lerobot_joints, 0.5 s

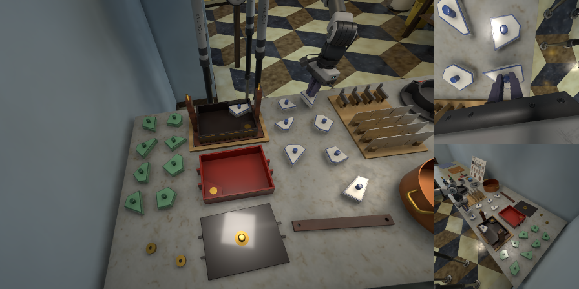R joints -102 86 98 118 91 81 61, 562 256 62, 4 -13 -99, -98 -21 -1, 14. Torso joints 668. Base. Camera 1134 -131 623, -56 -2 -83, 10 99 -9
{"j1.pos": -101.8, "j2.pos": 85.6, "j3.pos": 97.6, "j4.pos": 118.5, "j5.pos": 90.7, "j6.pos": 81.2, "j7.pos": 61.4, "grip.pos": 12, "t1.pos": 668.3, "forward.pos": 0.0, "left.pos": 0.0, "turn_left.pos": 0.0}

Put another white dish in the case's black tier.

{"j1.pos": -100.9, "j2.pos": 90.1, "j3.pos": 90.1, "j4.pos": 134.2, "j5.pos": 84.3, "j6.pos": 84.0, "j7.pos": 47.8, "grip.pos": 0, "t1.pos": 665.7, "forward.pos": 0.0, "left.pos": 0.0, "turn_left.pos": 0.0}
